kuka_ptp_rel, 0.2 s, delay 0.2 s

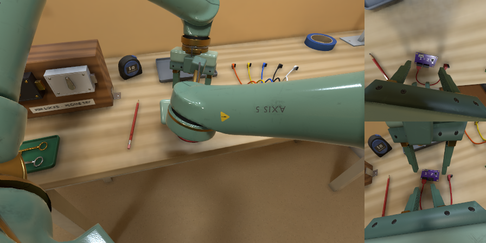R joints 127 -22 -112 86 -136 55 -108, 489 270 45, 51 50 -70, 70 -71 0, 28. L joints -34 144 30 88 162 -84 69, 549 300 40, -24 -11 -97, 42 -91 0, 70. Torso joints 155. Camera 217 51 384, 52 44 -73, 64 -77 0

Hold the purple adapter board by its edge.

R: PTP_REL {A1 0.17, A2 0.00, A3 0.10, A4 0.10, A5 0.04, A6 0.11, A7 -0.01}
L: PTP_REL {A1 -2.25, A2 -1.31, A3 2.54, A4 -0.29, A5 -2.30, A6 -0.52, A7 1.22}
